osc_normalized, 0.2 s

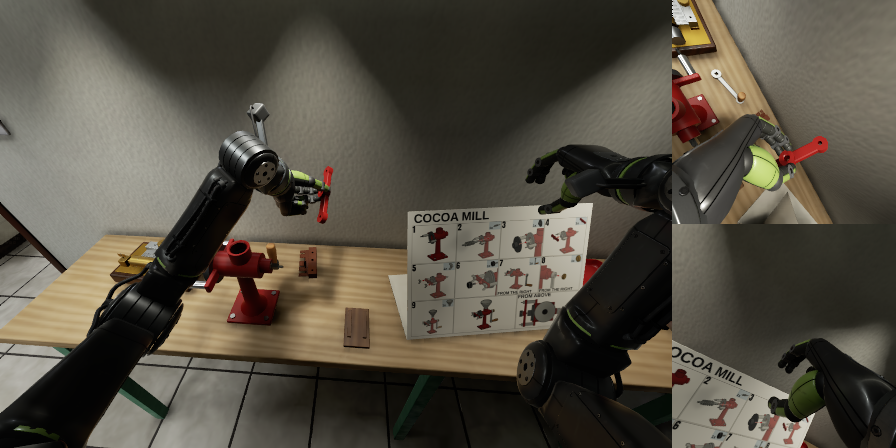R 531 -329 349, 47 0 -88, 88 0 47, 46, tips 15 16 124, 24 77 126, 6 77 125, -10 40 66, -21 39 60. L 600 77 288, 50 -76 -42, -37 -63 68, 16, tips 15 -31 124, 23 -61 125, 6 -63 125, -10 -43 56, -22 -42 51. Base. Head 4 40. Camera 109 6 605, 77 6 -64, 7 -100 0

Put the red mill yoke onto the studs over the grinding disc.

[0.000, -0.005, -0.002, 0.000, 0.000, 0.000, 0.05, 0.000, 0.000, 0.000, 0.000, 0.000, 0.000, 0.000, 0.000, 0.000, 0.000, 0.000, 0.000, 0.000, 0.000, 0.000, -0.001, -0.006, 0.001, 0.000, 0.000, 0.000, 0.97, 0.000, 0.000, 0.000, 0.000, 0.000, 0.000, 0.000, 0.000, 0.000, 0.000, 0.000, 0.000, 0.000, 0.000, 0.000, 0.000, 0.010, 0.000, 0.000, 0.000]
